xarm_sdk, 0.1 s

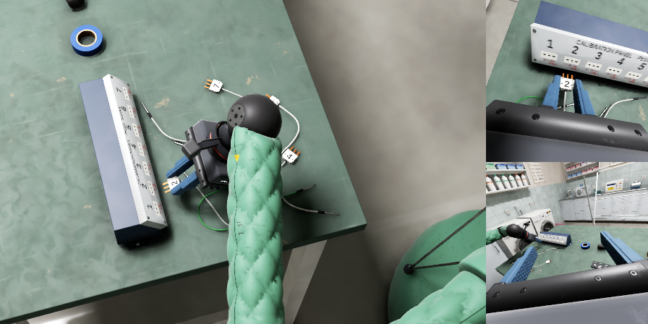R 899 -6 1152, 3 100 -7, 100 -3 3, 110. L 640 525 904, 36 54 -76, 83 -56 0, 23. Camera 225 940 2218, 24 -36 -90, -77 -63 5
right.set_servo_cartesian([898.7, -6.4, 1152.2, 157.8, -85.5, 110.3])
right.set_gripper_position(850)
left.set_servo_cartesian([639.6, 524.5, 904.4, -179.8, -40.2, 55.8])
left.set_gripper_position(176)

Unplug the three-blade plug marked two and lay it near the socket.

right.set_servo_cartesian([898.8, -6.4, 1152.2, 158.5, -85.5, 109.6])
left.set_servo_cartesian([637.1, 521.8, 883.2, -180.0, -45.7, 55.9])
left.set_gripper_position(0)
